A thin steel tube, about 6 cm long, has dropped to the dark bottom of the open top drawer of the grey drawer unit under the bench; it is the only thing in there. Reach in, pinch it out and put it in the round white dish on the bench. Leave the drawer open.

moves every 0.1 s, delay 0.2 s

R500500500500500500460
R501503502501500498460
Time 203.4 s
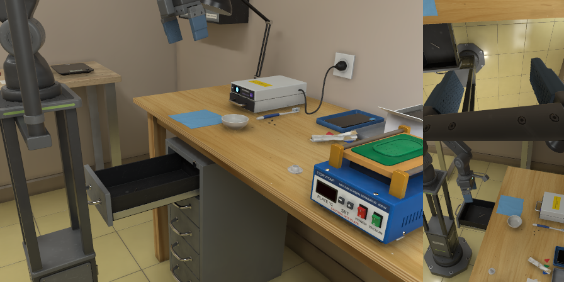C522 R486530489525597499563483424094

R502507505503499496460
R504512509504497492500
R505518513506496489460
R505522517507496486460
R504526519508496485460
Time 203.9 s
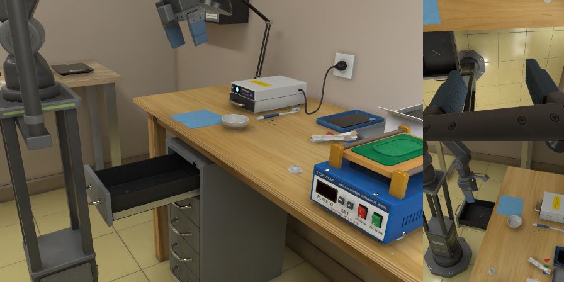C522 R487534492533594504564481425078

R503529519507495485460
R501530519506494486467
R498531520505494487500
R496532520504494488500
R492534521503493489500
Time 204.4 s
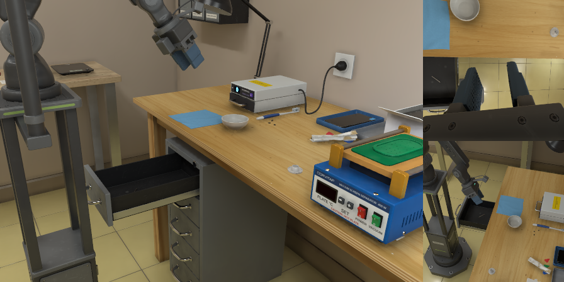C522 R489549502555582519565474428033

R489538522502492490500
R486542522501491492500
R483544522499490494500
R479545522498490497500
R476546521498491500500
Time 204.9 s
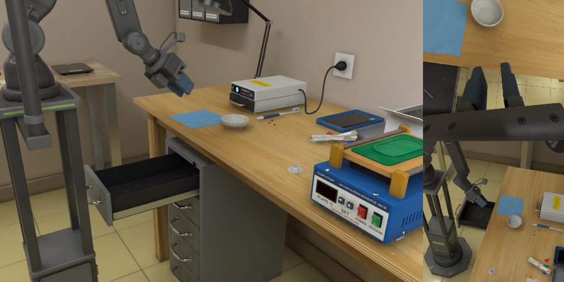C522 R483570513564570530569464437023

R475546520498491503500
R474546519497491506500
R472546518496491508500
R471546517495492510500
R470546517494492511500
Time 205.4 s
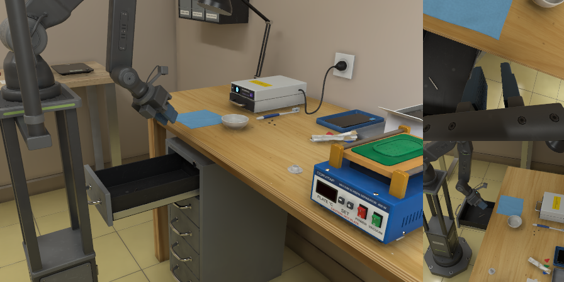C522 R470595524556575537580465451023

R470546517493492512500
R469546516492492513500
R469546515490492513500
R470546515489492513500
R471546515489493513500
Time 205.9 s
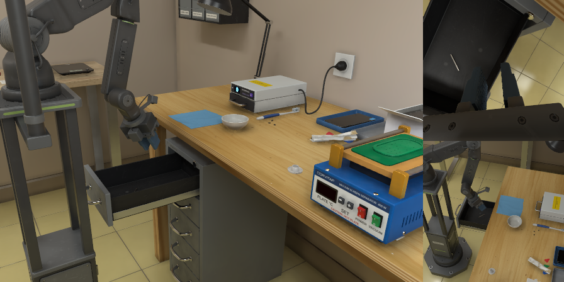C522 R455617532536587534591476466023

R473547515488493513500
R476548514487493512500
R481546511488495510500
R486542508489497508500
R491536506491498506500
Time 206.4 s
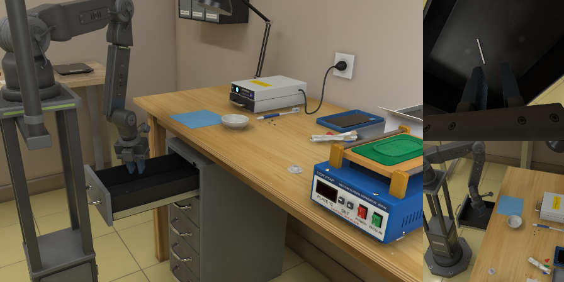C522 R439645540509599514598493484023

R495530504494500504500
R498523502496500503500
R499515501497500502500
R500508501
hold
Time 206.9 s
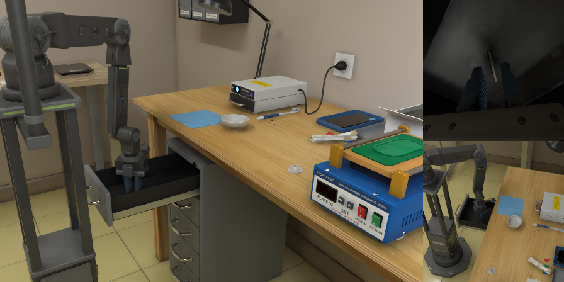C522 R435662542500600501599500486023

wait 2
R500501500
R500504500
R500505500
R499505500
R499505500
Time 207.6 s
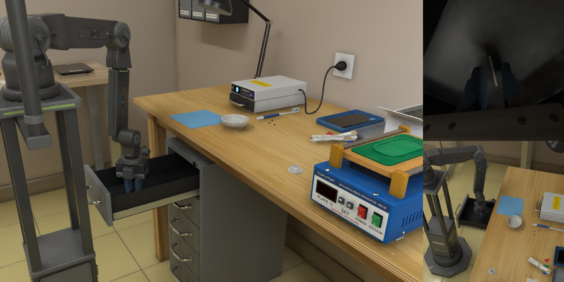C522 R435664542500600500599500486023

R500505500
R500504500
R500504500
R500500500
hold
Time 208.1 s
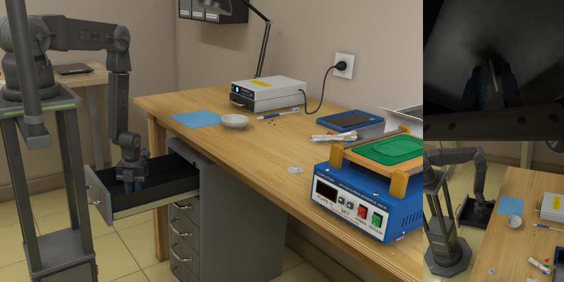C522 R435666542500600500599500486023

hold
hold
hold
hold
R500500500500500500477
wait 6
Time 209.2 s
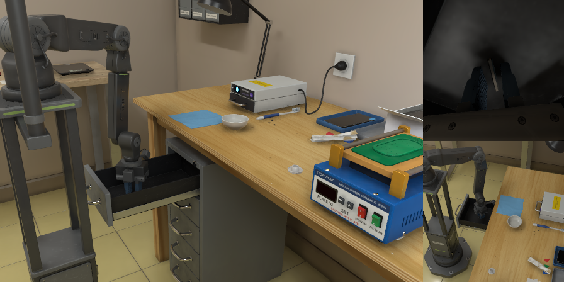C522 R435666542500600500599500486023

hold
hold
hold
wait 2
R501491500502500499500
R502480499503500497500
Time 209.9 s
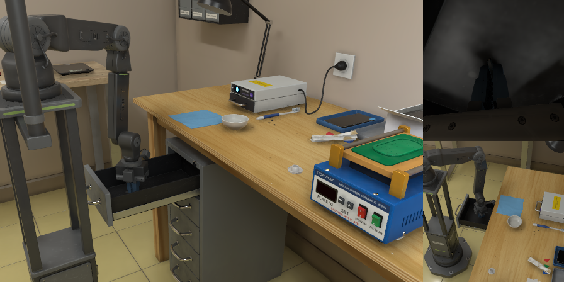C522 R435666542500600500599500486005

R505468498505499495500
R507459496507498493500
R511453493509497491500
R514450490509496488500
R518449488509496486500
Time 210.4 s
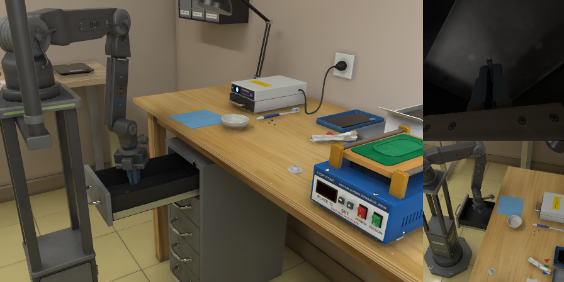C522 R438651541508599510599493487005

R521449488508496485500
R523450488508495484500
R526451489507495484500
R529452491506496483500
R531453492505496483500
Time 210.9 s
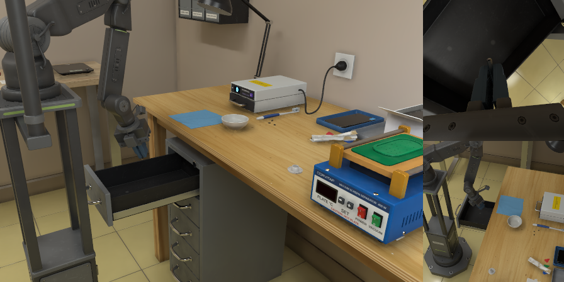C522 R448624535531591527595469493005

R534455494504496483500
R537456496503496484500
R541460498502496485500
R544464499500496486500
R547471502497496488500
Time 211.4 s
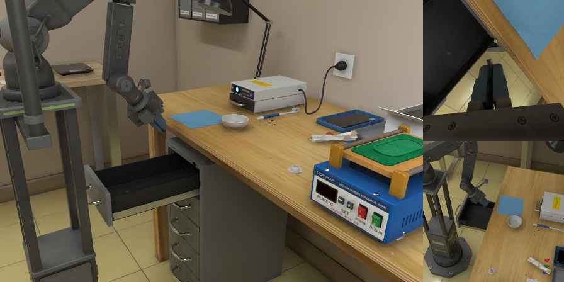C522 R466599532554576537582443496005

R550477505495495491500
R552485507492493496500
R553491507490492499500
R552497507488492502500
R549502506487491504500
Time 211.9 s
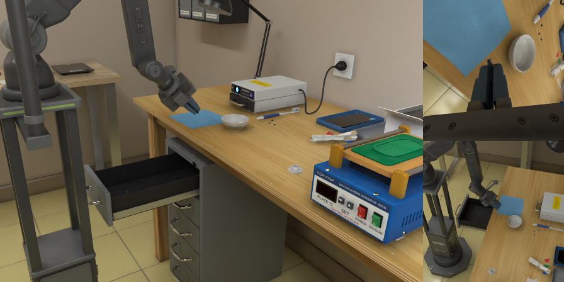C522 R492587535561570537572432510005

R543505505487492506500
R536506503489493507500
R527506501491495506500
R520506499493496505500
R513505500495497504500
